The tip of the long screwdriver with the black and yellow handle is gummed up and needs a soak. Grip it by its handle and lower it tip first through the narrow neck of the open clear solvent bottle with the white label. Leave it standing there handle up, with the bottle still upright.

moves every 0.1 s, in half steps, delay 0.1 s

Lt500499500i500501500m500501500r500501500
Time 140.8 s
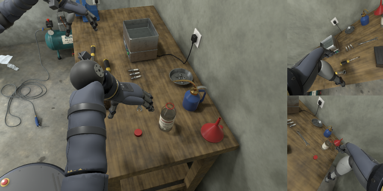C549 R495630351500600500590500544096t515488623i521606624m504606625r487607622l472604602e478597260 L442626449500600500410500456096t515512623i521394624m504394625r488393622l472396602e357622460

R501498494 L503504503t500491501i500509501m500509500r500509500l500507504
R500494485 L509512510t500488501i500513501m500512500r500512500l500509505
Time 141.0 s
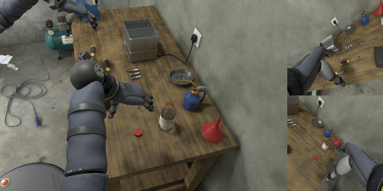C549 R495630351500600500590500544096t515488623i521606624m504606625r487607622l472604602e478597260 L442626449500600500410500456096t515511623i521396625m504395625r488394622l472396602e357622460

R498488469 L519526521500502500500t500485501i500514501m500512500r500512500l500509504
R500482450 L531542535500504500500t500487500i500512500m500512500r500512500l501510504
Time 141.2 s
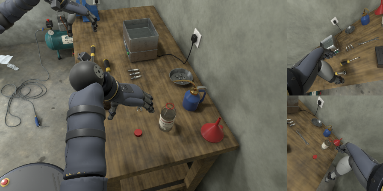C549 R495629348500600500590500544096t515488623i521606624m504606625r487607622l472604602e478597259 L443628450500600500410500456082t515502624i521406625m504404625r488403622l472403606e357623460

R501476431 L538562542500506500500t500498500i500501500m500501500r500507500l501506502
R500470418 L542576549500508500500t500489500i500505500m500504500r500507500l500506502
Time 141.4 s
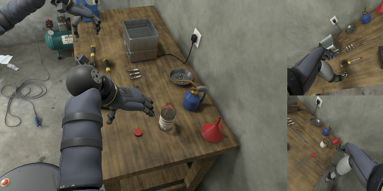C549 R495626340500600500590500544096t515488623i521606624m504606625r487607622l472604602e475597250 L448636456500600500409499458067t515494624i521413626m504411625r488412622l473410609e357626460

R499470417 L541586546501510498500t500497500i500503500m500504500r500503500
R498472428 L538590542501512498500m500505500r500503500l500502500
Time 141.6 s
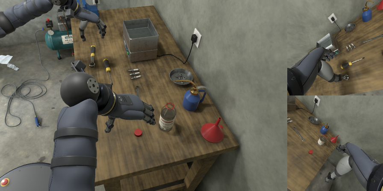C549 R495623331500600500590500544096t515488623i521606624m504606625r487607622l472604602e472597242 L453645461500600499408499462061t515489625i521415626m504412625r488414622l472412609e357629459

R499480445 L532596538501512498500t500498500m500501500r500501500
R500488465 L527600533501510498500t500487499i500506500m500502500
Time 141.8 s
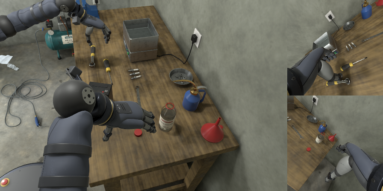C549 R495621325500600500590500544096t515488623i521606624m504606625r487607622l472604602e469597236 L456655465500600499406500466060t515490624i521416626m504414625r488415622l473413609e358633458

R501494483 L522596525500508500500t500501500i500500499
L514586517i500499500
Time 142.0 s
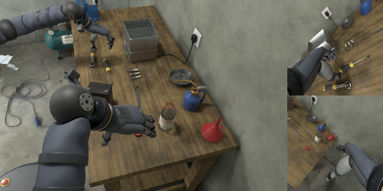C549 R495620323500600500590500544096t515488623i521606624m504606625r487607622l472604602e468597235 L458663467500600499405500469052t515483624i521419626m504414625r488415622l473413609e358635457

L509568510
L502544505
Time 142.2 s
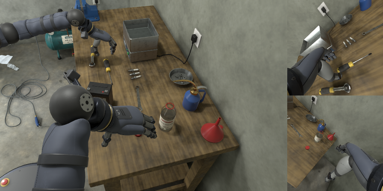C549 R495620322500600500590500544096t515488623i521606624m504606625r487607622l472604602e468597235 L460673469499600499405499470059t515490624i521416625m504415625r488415622l473413609e359639455

L500522500
hold
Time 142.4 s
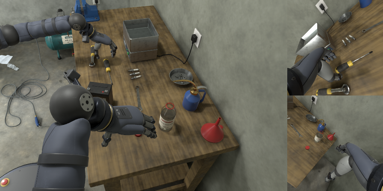C549 R495620322500600500590500544096t515488623i521606624m504606625r487607622l472604602e468597235 L460676469500600499405499470060t515491624i521416626m504415625r488415622l473413609e358640455

hold
hold
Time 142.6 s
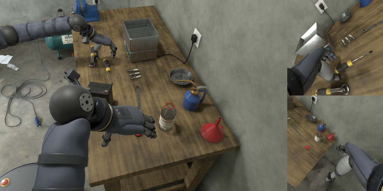C549 R495620322500600500590500544096t515488623i521606624m504606625r487607622l472604602e468597235 L460676469500600499405500470060t515491624i521416626m504415625r488415622l473413609e358640455

L500500500t500499500m500501500r500501500l500501500
L500506500t500495500i500504500m500505500r500505500l500505500
L500516500l500505500
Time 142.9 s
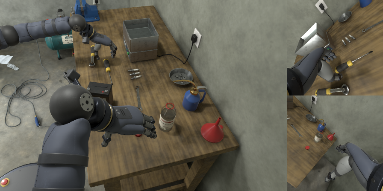C549 R495620322500600500590500544096t515488623i521606624m504606625r487607622l472604602e468597235 L460676469500600500405500469059t515490624i521416626m504416625r488416622l473414609e358640455

L502532501500502500500t500495500i500505500m500505500r500505500l500505500
L502546501t500496500i500505500m500505500r500505500l500505500
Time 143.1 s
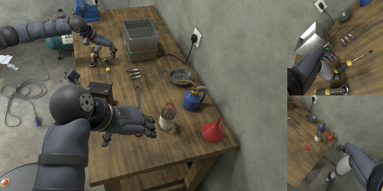C549 R495620322500600500590500544096t515488623i521606624m504606625r487607622l472604602e468597235 L460679469500600500405500470052t515487624i521419626m504420625r488419622l473418609e358641455

L500550500t500496500i500505500m500505500r500505500l500505500
L500544500t500496500i500506500m500505500r500505500l500505500e495508496
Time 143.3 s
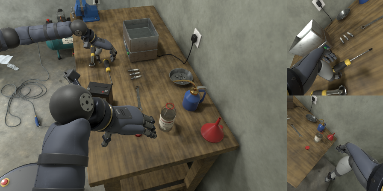C549 R495620322500600500590500544096t515488623i521606624m504606625r487607622l472604602e468597235 L460684469500600499404499470047t515484624i521422626m504423625r488422622l473421609e358643454

L500532500t500496500i500506500m500505500r500505500l500505500
L499520502t500496500i500506500m500505500r500505500l500505500
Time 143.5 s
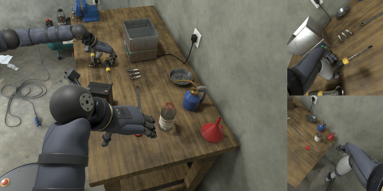C549 R495620322500600500590500544096t515488623i521606624m504606625r487607622l472604602e468597235 L460689469500600499404500470040t515481624i521427626m504427625r488426622l473425609e358644453

L500512500t500496500i500506500m500505500r500505500l500505500
Lt500495500i500506500m500505500r500505500l500505500
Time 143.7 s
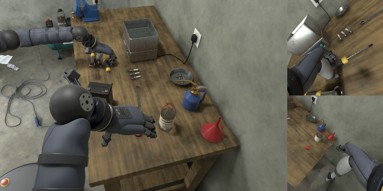C549 R495620322500600500590500544096t515488623i521606624m504606625r487607622l472604602e468597235 L460691469500600499405500470034t515479625i521431626m504430625r488430622l473428609e358644453

Lt500495500i500506500m500505500r500505500l500505500
Lt500495500i500506500m500505500r500505500l500505500
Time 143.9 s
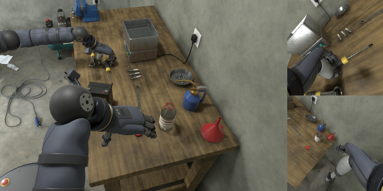C549 R495620322500600500590500544096t515488623i521606624m504606625r487607622l472604602e468597235 L460691469500600500405500470029t516477625i521433626m504432625r488432622l473431609e358644453

Lt499495500i500506500m500505500r500505500l500505500
Lt499500500i500501500m500505500r500505500l500505500
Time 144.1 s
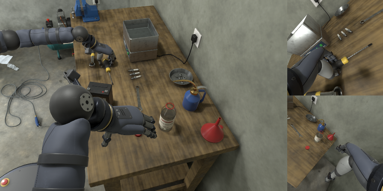C549 R495620322500600500590500544096t515488623i521606624m504606625r487607622l472604602e468597235 L460691469500600500405500470025t516475625i521435626m504435626r488435622l472434609e358644453

Lt500494498i500505498m500501499r500507500l500506500
Lt501485496i500508497m500502498
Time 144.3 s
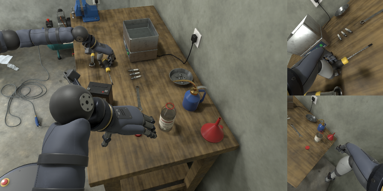C549 R495620322500600500590500544096t515488623i521606624m504606625r487607622l472604602e468597235 L460691469500600500405500470025t515476625i521437626m504437626r488439622l472438609e358644453

Lt502477493i500511496m500504497r500503500
Lt502476493i499512496m500505498r500504499
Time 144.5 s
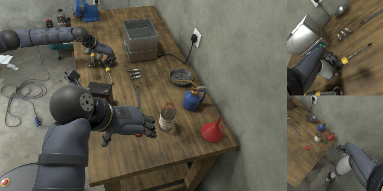C549 R495620322500600500590500544096t515488623i521606624m504606625r487607622l472604602e468597235 L460691469500600500405500470023t515475624i521437626m504436625r488440622l472440609e358644453

Lr500504498
Li499513496
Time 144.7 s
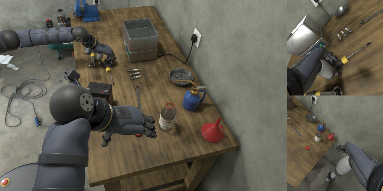C549 R495620322500600500590500544096t515488623i521606624m504606625r487607622l472604602e468597235 L460691469500600500405500470022t516474624i521437625m504437625r487441622l472441609e358644453

hold
hold
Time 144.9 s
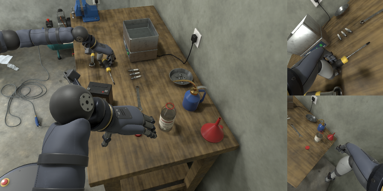C549 R495620322500600500590500544096t515488623i521606624m504606625r487607622l472604602e468597235 L460691469500600500405500470022t516474624i521437626m504437625r487441621l472441609e358644453

L500488500
L501472498
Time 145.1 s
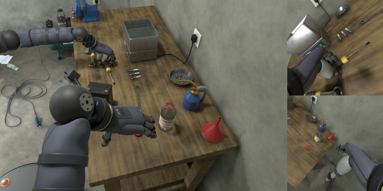C549 R495620322500600500590500544096t515488623i521606624m504606625r487607622l472604602e468597235 L460690469500600499404499470022t516474624i521436626m504437625r487441621l472441609e358644453

L502446494
L507422490503500499500t500478494r501502499
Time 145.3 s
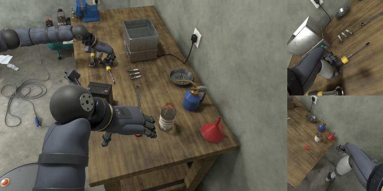C549 R495620323500600500590500544096t515488623i521606624m504606625r487607622l472604602e468597235 L461685469500600500404500470022t517474624i521436626m504437625r487442621l472441609e358643454

L514404482507502499500
L521398472512506498500
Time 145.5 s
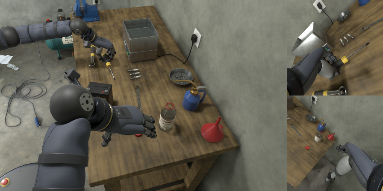C549 R495620322500600500590500544096t515488623i521606624m504606625r487607622l472604602e468597235 L461678468500600501404501470022t516474624i521436626m504437625r488441621l472441609e359641454

L528400460520510498500
L531406452528514497500
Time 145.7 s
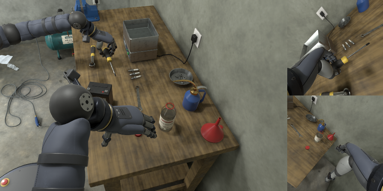C549 R495620322500600500590500544096t515488623i521606624m504606625r487607622l472604602e468597235 L465664464501600509403504474022t516473625i521436626m504437625r488441621l472441609e363637455

L535414448532516496500t499478493r500502499
L537422444535516495500
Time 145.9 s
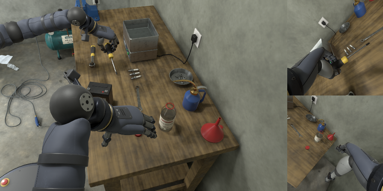C549 R495620322500600500590500544096t515488623i521606624m504606625r487607622l472604602e468597235 L468657460503598518402507479022t516473625i521436626m504437625r488441621l472441609e365636455

L540428441535516495500
L541434439535516495500
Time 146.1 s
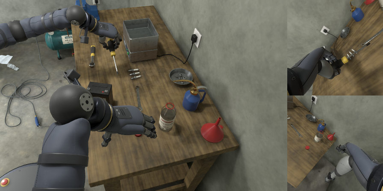C549 R495620322500600500590500544096t515488623i521606624m504606625r487607622l472604602e468597235 L472648454506595530402511486022t516473625i521436626m504437625r488441621l472441609e371634455

L545438436535516495500
L546442433535516495500e562474481
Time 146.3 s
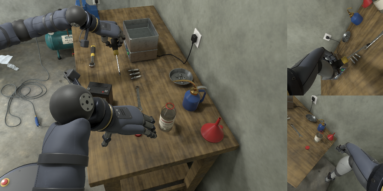C549 R495620322500600500590500544096t515488623i521606624m504606625r487607622l472604602e468597235 L477641448510590542401514494022t516473625i521436626m504437625r488440621l472441609e377632453

L547444431535516495500e561472478
L547448431535518495500e561474474
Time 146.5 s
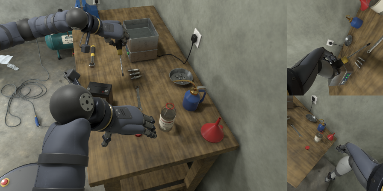C549 R495620322500600500590500544096t515488623i521606624m504606625r487607622l472604602e468597235 L483633439516582555401517504022t516473625i521436626m504437625r488440621l472441609e387628450

L550454428535518495500e561476469
L552458429535516495500
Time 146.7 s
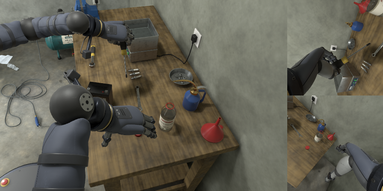C549 R495620322500600500590500544096t515488623i521606624m504606625r487607622l472604602e468597235 L489628432521574564402517512022t516473625i521436626m504437625r488440621l472441609e394625447

L553460427533516494500
L552462424533516494500
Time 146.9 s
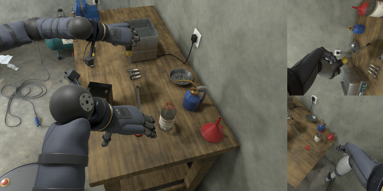C549 R495620322500600500590500544096t515488623i521606624m504606625r487607622l472604602e468597235 L493624426525567570403517518022t516473625i521436626m504437625r488440621l472441609e397624444

L552466424535516495500
L555470423535516495500
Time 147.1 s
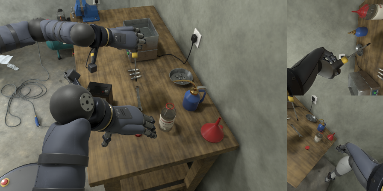C549 R495620322500600500590500544096t515488623i521606624m504606625r487607622l472604602e468597235 L501619416532554578405515528022t516473625i521436626m504437625r488440621l472441609e407620437

L555476423535518495500
L555480423535518495500e545474450
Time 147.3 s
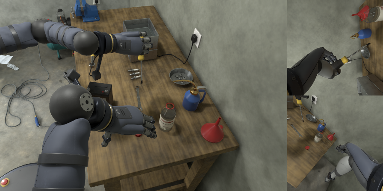C549 R495620322500600500590500544096t515488623i521606624m504606625r487607622l472604602e468597235 L506617410536546581407513533022t516473625i521436626m504437625r488440621l472441609e410619434

L556482424535516495500e542474448
L557484422535516495500e542476442
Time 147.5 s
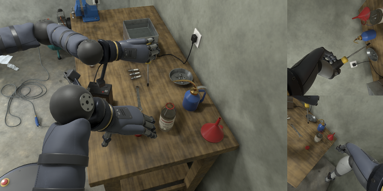C549 R495620322500600500590500544096t515488623i521606624m504606625r487607622l472604602e468597235 L512614402542534584409510541022t516473625i521436626m504437625r488440621l472441609e415616429

L559490419533516494500
L561494419530516495500
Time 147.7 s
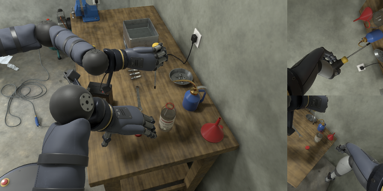C549 R495620322500600500590500544096t515488623i521606624m504606625r487607622l472604602e468597235 L518612394547523585412506547022t516473625i521436626m504437625r488440621l472441609e419614422

L557500422523512497500e535484428
L551502431514508497500e530474430
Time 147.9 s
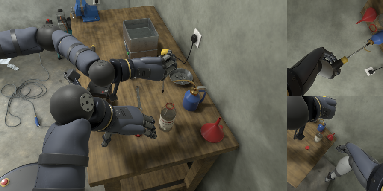C549 R495620322500600500590500544096t515488623i521606624m504606625r487607622l472604602e468598235 L525612385552513585414501552022t516473625i521436626m504437625r488440621l472441609e423613415

L536502450e521476446
L521504472501502498500t498478493m500504499r500502500
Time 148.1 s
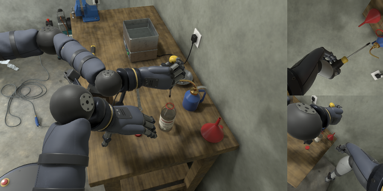C549 R495620322500600500590500544096t515488623i521606624m504606625r487607622l472604602e468597235 L531612378553508584416500554022t516473625i521436626m504437625r488440621l472441609e427610407

L509504489
hold
